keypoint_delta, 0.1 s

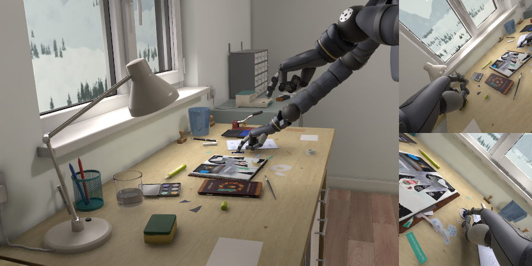R 202 481 1537, -21 98 5, -95 -22 24, 0, tips 33 78 94, 29 111 121, 5 40 64, -10 37 59, -22 37 54. L 209 163 918, -17 98 11, 81 21 -55, 0, tips 32 -78 95, 29 -110 121, 5 -40 64, -10 -38 59, -22 -37 55. Camera 474, -1 24 97, 100 4 0

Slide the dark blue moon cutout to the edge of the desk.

R503500507502501500501501500t500500500i499497501m500500500r500500500l500500500 L500500501t500500500i500500500m500500501r500500500l500500500
